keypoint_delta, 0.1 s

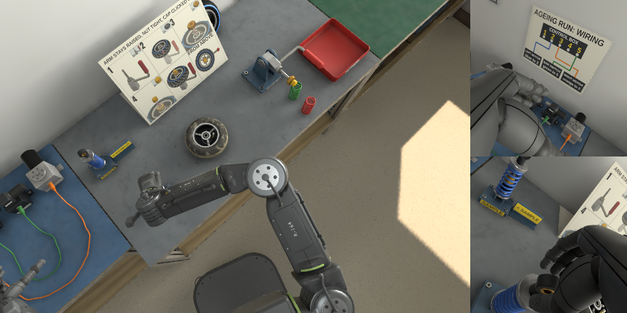R -264 951 185, 0 100 1, -47 -1 88, 32, tips 11 17 104, 19 59 105, 2 64 106, -11 63 103, -24 62 92. L -472 707 -27, -5 54 84, 99 -5 10, 81, tips 13 10 103, 18 -89 104, 3 -89 105, -11 -90 102, -24 -88 86. Base. Camera 1125, -1 96 29, 100 1 0

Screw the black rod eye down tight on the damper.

R501501502506500488495500508t502497500i499513500m500501500r500502500l501505500 L501500502499500499499500499 B500500500
